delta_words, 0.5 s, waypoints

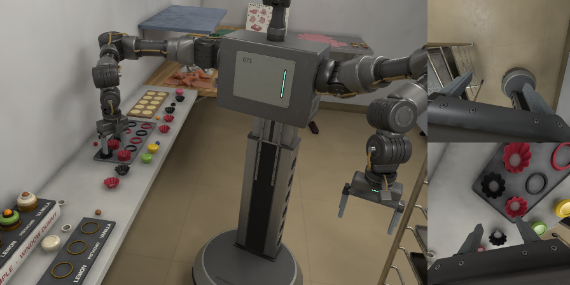R -343 718 1260, 1 100 0, 69 -1 73, 70. L 421 598 740, 0 100 0, -88 0 47, 110. Base. Camera 1644, 3 47 88, 100 -6 0

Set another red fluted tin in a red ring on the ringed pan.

R right 21 down 9 near 153 tipaway 0 L right 0 tipaway 0 B500500500
